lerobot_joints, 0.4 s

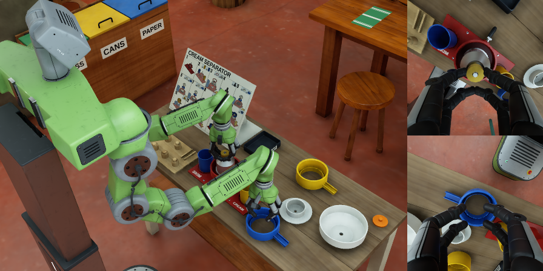R joints 18 -14 50 72 53 -138 -78, 454 -317 860, 0 0 -100, -39 92 0, 30, tips 19 -23 146, 18 23 147, -18 23 147, -18 -23 146. L joints -31 13 45 49 129 136 -77, 513 -65 912, 0 0 -100, 55 -84 0, 24, tips 20 20 146, 18 -20 146, -18 -5 140, -18 5 140. Torso joints 745. Base. Camera -312 -1011 2174, 45 58 -68, 74 -66 -7
{"right_j1.pos": 17.7, "right_j2.pos": -13.9, "right_j3.pos": 50.0, "right_j4.pos": 71.9, "right_j5.pos": 52.5, "right_j6.pos": -138.0, "right_j7.pos": -78.3, "right_grip.pos": 24, "right_thumb_x.pos": 18.8, "right_thumb_y.pos": -23.2, "right_thumb_z.pos": 146.5, "right_index_x.pos": 18.4, "right_index_y.pos": 23.0, "right_index_z.pos": 146.9, "right_middle_x.pos": -18.4, "right_middle_y.pos": 22.6, "right_middle_z.pos": 146.7, "right_ring_x.pos": -18.4, "right_ring_y.pos": -22.7, "right_ring_z.pos": 146.1, "left_j1.pos": -31.3, "left_j2.pos": 13.5, "left_j3.pos": 45.0, "left_j4.pos": 48.7, "left_j5.pos": 128.6, "left_j6.pos": 136.4, "left_j7.pos": -77.0, "left_grip.pos": 19, "left_thumb_x.pos": 20.0, "left_thumb_y.pos": 19.6, "left_thumb_z.pos": 146.1, "left_index_x.pos": 18.4, "left_index_y.pos": -20.4, "left_index_z.pos": 146.1, "left_middle_x.pos": -18.4, "left_middle_y.pos": -4.9, "left_middle_z.pos": 140.3, "left_ring_x.pos": -18.4, "left_ring_y.pos": 4.6, "left_ring_z.pos": 140.4, "t1.pos": 744.8, "forward.pos": 0.0, "left.pos": 0.0, "turn_left.pos": 0.0}

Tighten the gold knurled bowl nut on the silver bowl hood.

{"right_j1.pos": 17.8, "right_j2.pos": -14.1, "right_j3.pos": 50.0, "right_j4.pos": 72.1, "right_j5.pos": 52.6, "right_j6.pos": -138.0, "right_j7.pos": -78.4, "right_grip.pos": 24, "right_thumb_x.pos": 18.8, "right_thumb_y.pos": -23.2, "right_thumb_z.pos": 146.5, "right_index_x.pos": 18.4, "right_index_y.pos": 22.9, "right_index_z.pos": 147.0, "right_middle_x.pos": -18.4, "right_middle_y.pos": 21.9, "right_middle_z.pos": 145.9, "right_ring_x.pos": -18.4, "right_ring_y.pos": -22.8, "right_ring_z.pos": 146.1, "left_j1.pos": -31.3, "left_j2.pos": 13.1, "left_j3.pos": 45.7, "left_j4.pos": 48.2, "left_j5.pos": 128.5, "left_j6.pos": 136.9, "left_j7.pos": -79.7, "left_grip.pos": 7, "left_thumb_x.pos": 18.5, "left_thumb_y.pos": -6.5, "left_thumb_z.pos": 133.4, "left_index_x.pos": 18.4, "left_index_y.pos": 16.2, "left_index_z.pos": 126.0, "left_middle_x.pos": -18.4, "left_middle_y.pos": 17.1, "left_middle_z.pos": 126.7, "left_ring_x.pos": -18.4, "left_ring_y.pos": -16.8, "left_ring_z.pos": 127.1, "t1.pos": 744.9, "forward.pos": -0.1, "left.pos": 0.0, "turn_left.pos": 0.0}
